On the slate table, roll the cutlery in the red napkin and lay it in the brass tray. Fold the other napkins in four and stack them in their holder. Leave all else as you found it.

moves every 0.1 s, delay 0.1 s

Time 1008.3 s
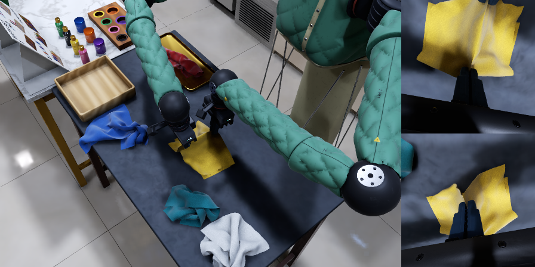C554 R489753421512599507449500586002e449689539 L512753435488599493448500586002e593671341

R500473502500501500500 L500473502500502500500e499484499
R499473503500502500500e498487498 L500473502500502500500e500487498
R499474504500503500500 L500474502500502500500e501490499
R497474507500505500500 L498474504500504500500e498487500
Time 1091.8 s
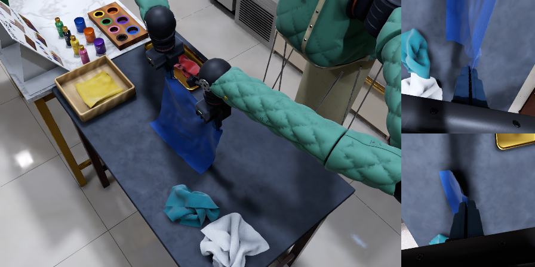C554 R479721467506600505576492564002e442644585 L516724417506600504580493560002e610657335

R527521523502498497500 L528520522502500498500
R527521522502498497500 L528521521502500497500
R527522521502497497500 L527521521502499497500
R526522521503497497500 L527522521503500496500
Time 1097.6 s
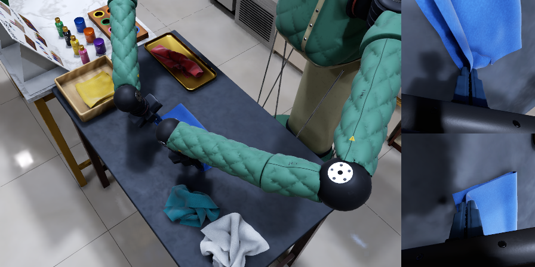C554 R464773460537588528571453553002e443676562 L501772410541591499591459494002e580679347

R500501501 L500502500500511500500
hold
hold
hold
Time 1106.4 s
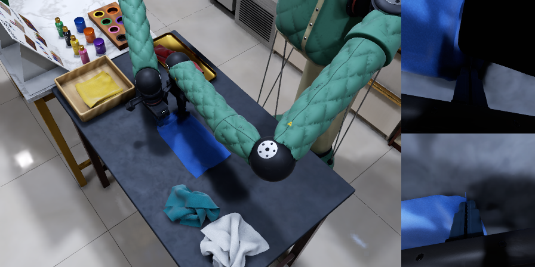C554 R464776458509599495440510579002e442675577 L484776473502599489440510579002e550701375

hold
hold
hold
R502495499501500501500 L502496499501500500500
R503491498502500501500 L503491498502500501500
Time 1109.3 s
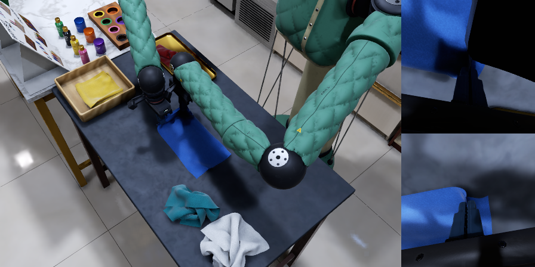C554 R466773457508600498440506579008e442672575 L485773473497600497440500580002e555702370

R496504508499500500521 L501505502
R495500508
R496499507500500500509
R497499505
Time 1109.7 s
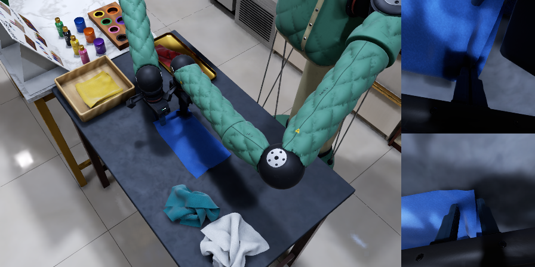C554 R464774461508600497440507579038e442673579 L485775474497600497440500580002e555703371

R498499504
R499498502
hold
hold
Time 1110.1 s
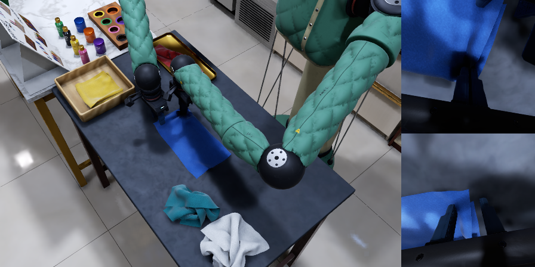C554 R463774462508600497440507579038e442673580 L485775474497600497440500580002e555703371

hold
R503499500499500501500 L502498500499500502500
R504499501499501502500 L502498500498500503500e497496501
R506501502499501503500 L502498501496500505500
R507501502499500503500 L501498501496500506500
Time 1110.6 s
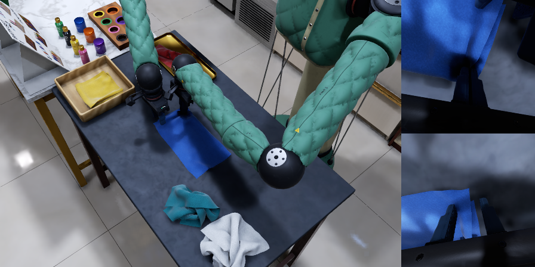C554 R464774462506600496440507580038e442673581 L485775474493600494440500580002e554701371

R506503501 L501498500497500504500
R503504500500500501500
R501504500
R501502500
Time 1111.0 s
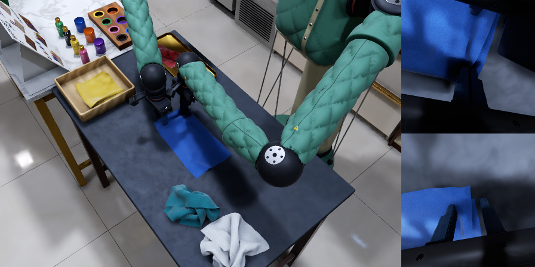C554 R465776463504600495440506580038e442674581 L485775474489599492440500580002e554701371

hold
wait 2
R502500499500500500495
R503500498500500500490
R504500497499500500500
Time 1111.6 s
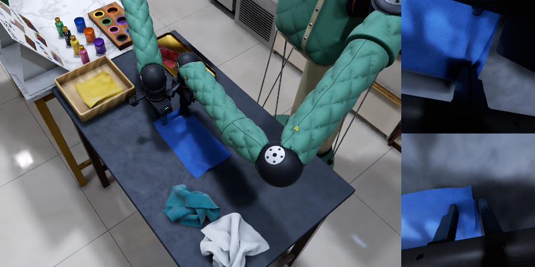C554 R465776462504600495440506580028e442674580 L485775474489599492440500580002e554701371

R504500497499500499492
R504500497499500499500
R503500497498500499496
R504500497
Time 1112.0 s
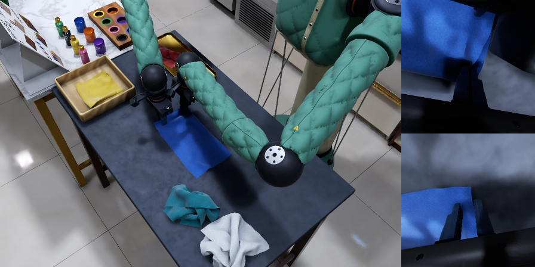C554 R466776461505600494440508580017e442675580 L485775474489599492440500580002e554701371

R503500498498500498500
hold
hold
hold
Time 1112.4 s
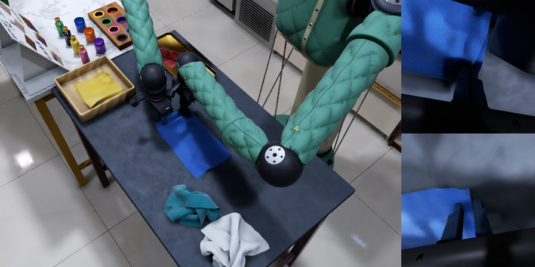C554 R466776461506600492440510580017e443675581 L485775474489599492440500580002e554701371

R502500498501500501500
R502500498501500501494
R503500498
R503500498500499500492
R504500497
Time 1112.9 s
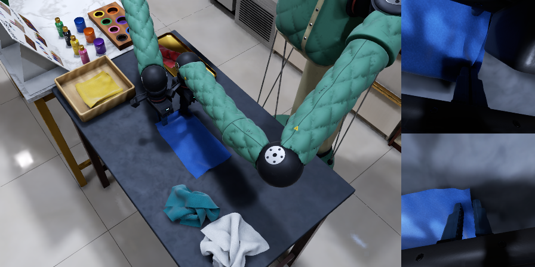C554 R466776461505600493440508580010e442675579 L485775474489599492440500580002e554701371

R503500498500500500495
R503500498499501500495
hold
R502502499500500500500
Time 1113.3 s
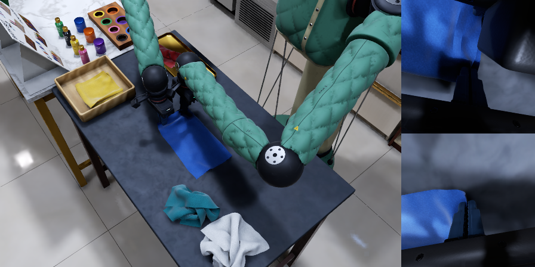C554 R467776459505600493440509579003e442675579 L485775474489599492440500580002e554701371

hold
R502502500
hold
L502498500
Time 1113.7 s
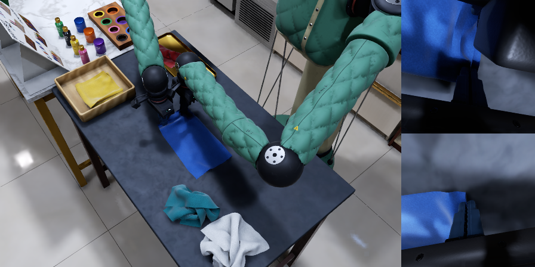C554 R467776459506600493440509579002e442675579 L485775474489599492440500580002e554701371

hold
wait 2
R502497500 L502495499
R503492499502499501500e499495491 L502491498500499500500
R503485498503499502500e498489488 L503486497
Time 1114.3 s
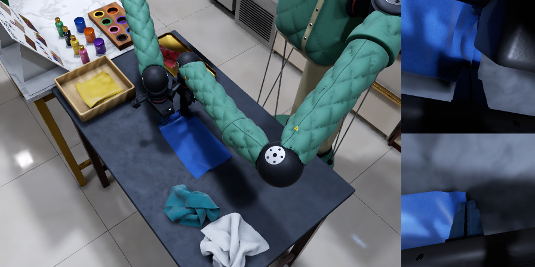C554 R468775459506600493440509579002e442674578 L485774474489599492439500580002e554700371

R504480496504499502500 L504483497500499500500
R504478496504499502500 L504481496
R505478496504499502500 L504481497500499501500
R503481497503499502500 L504485497500499500500
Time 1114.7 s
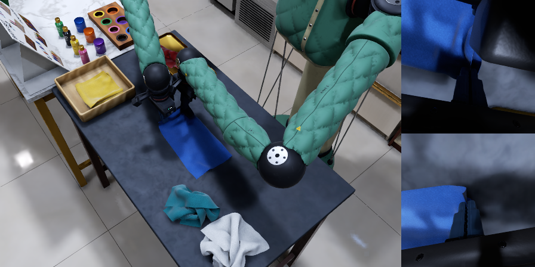C554 R469768458503600498438503579002e442668574 L486767472489599491438500579002e555697369

R503486498502499501500 L503489498500499500500
L501493499
R501497499501500500500
hold
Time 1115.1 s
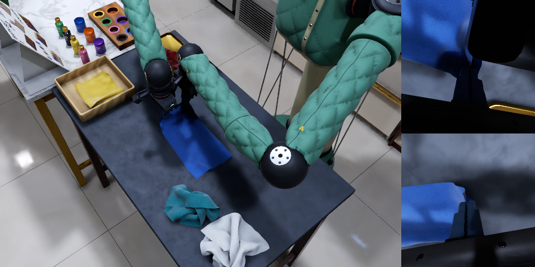C554 R469764457502600501438500578002e441667572 L487763472489599491438500578002e555696368

hold
hold
R502494500 L502494499
R501488500500501500500 L502488499500501500500e499491498
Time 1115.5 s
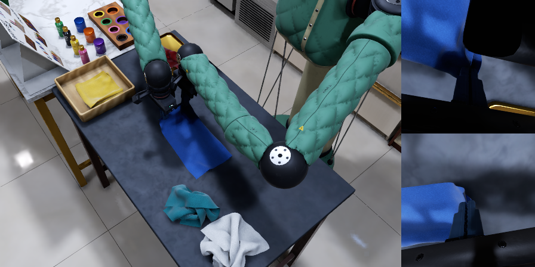C554 R469762457502600501438500578002e441666572 L487762471489599491438500578002e555696368

R500479499501502500500 L501479498500502500500
R500472499501503500500 L501472498500503499500
R501469499501503499500 L502469497501503499500
R500466499501503499500 L502466497501503499500
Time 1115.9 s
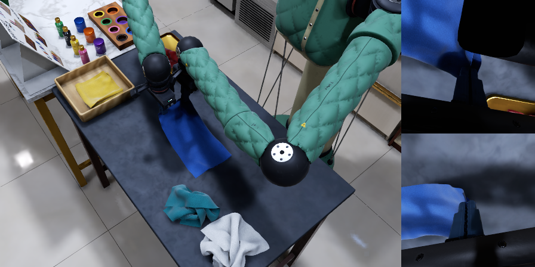C554 R469753457503600502440500580002e441661573 L487753471490599492441500580002e554689366

R500466499501503499500e499486500 L502467497500503500500
R500468500501503499500e500486499 L501469498500503500500e500492498
R500476500501502499500e500491498 L501476498e500486496
R501485499501502499500e500497497 L501485498500502499500e499488498
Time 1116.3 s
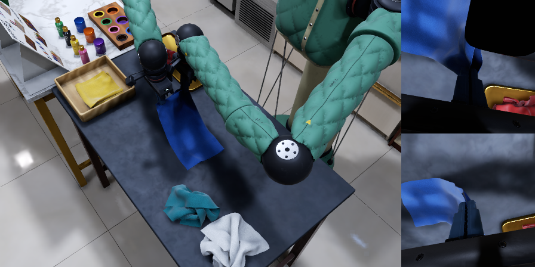C554 R468741457504600503444500583002e441655575 L487741470490599493444500583002e554683364

R501492499500501500500 L501491499500501500500
hold
hold
hold
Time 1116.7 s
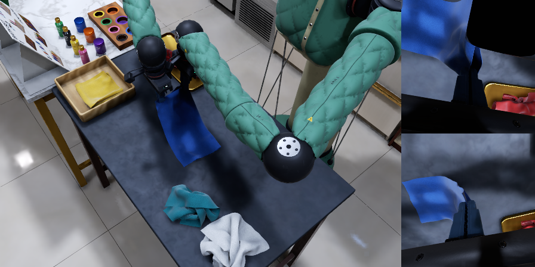C554 R468739456504600503444500583002e441654575 L487739469490599493444500583002e554681364

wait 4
R501498500 L501498500
R501495500500501500500 L501495500500501500500
R501490500 L501490500
R500481500501503499500 L501482500500503500500
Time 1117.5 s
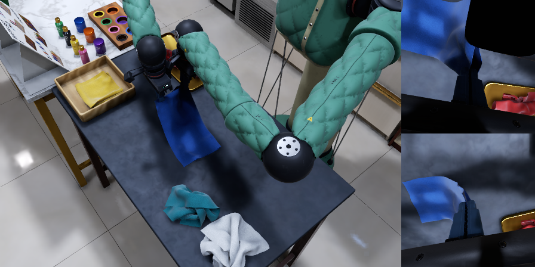C554 R468738457504600503445500584002e441653575 L487737469490599493445500583002e554680364

R498473501501505499500 L500474500501505499500
R495467503501507499500 L499467499501507499500
R494464506501508499500 L497464500500509500500
R492464510501511499500e502485510 L496463501500511500500e496480501
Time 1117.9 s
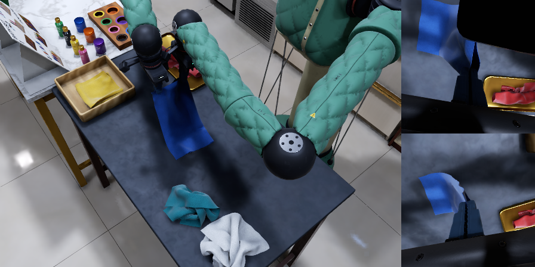C554 R465723458507600504455500589002e442648578 L486723469490599495455500589002e553674363

R491465513501513499500e502485514 L495464502500513499500e496480500
R489468516500515499500 L493468503500515499500e495483502
R487470519500518499500 L491471505500517499500e494486503
R486476522500519499500 L489476508500518500500e491490507
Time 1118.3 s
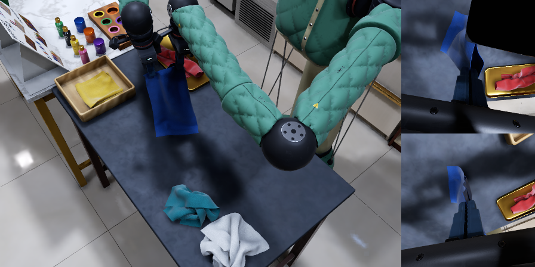C554 R461712465509600502474500596002e443641588 L483712471490599497473501596002e551665364

R484480525501519499500 L486479510500519500500e489492509
R484484527501518499500 L485485512500519500500e488495510
R483486529500519499500 L484487514501520500500
R483492532500519500500 L485492516500519500500
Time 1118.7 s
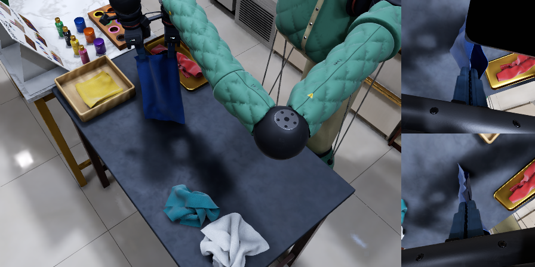C554 R453706476511599500501500600002e446639602 L476705476490600500502500600002e546661369

R483494533501518500500 L484494519500518501500
R485497535501517499500 L484497522500517501500
R487498535501516499500e510503532 L484498523501515500500
R488498537501515500500 L484498524501514500500
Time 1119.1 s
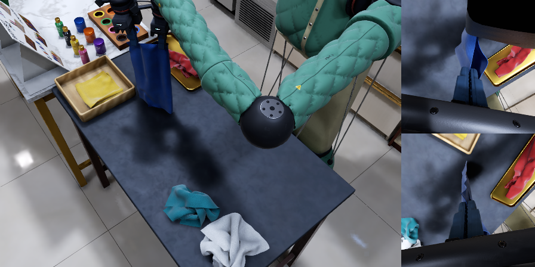C554 R446704491511599497526499596002e450640618 L468704485491600503526500597002e539661376

R489498537501514501500 L483498525501514500500e480501523
R489497537500513501500 L483498526500514501500
R488497537500514500500 L482498527500514501500
R487499537500515500500 L482499527500514501500
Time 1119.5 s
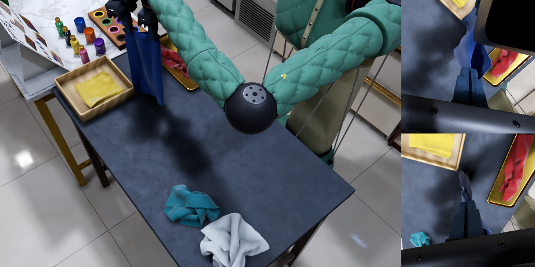C554 R441704507510599495545499589002e457642633 L461704496491599505545500589002e530661386

R485498535500515501500 L480498526500515501500
R483498533500515501500 L479498524499515501500
R483498529500514501500 L478498521498514502500
R482499527499514502500 L476499519498514502500
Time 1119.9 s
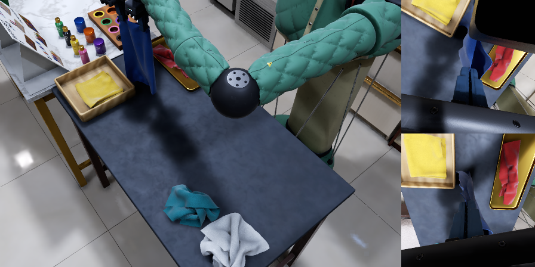C554 R432704522507599493565501576002e464645646 L450704508491599505565502576002e523660397

R480499526498515503500e513505520 L473499517498515503500
R482499522497513503500e511504516 L474499515498513503500e484497527
R484499518498511503500e508503511 L477499511498510503500
R489499512499508502500 L484499508499507502500
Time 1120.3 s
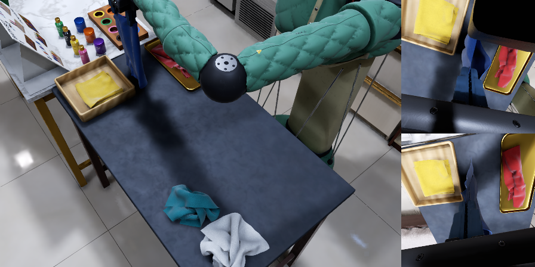C554 R425705531503599489577505564002e470646655 L440704513489599504576506564002e517658407

R494498506499505501500 L491499504499505502500
R499498501 L497498501
R501498500
hold
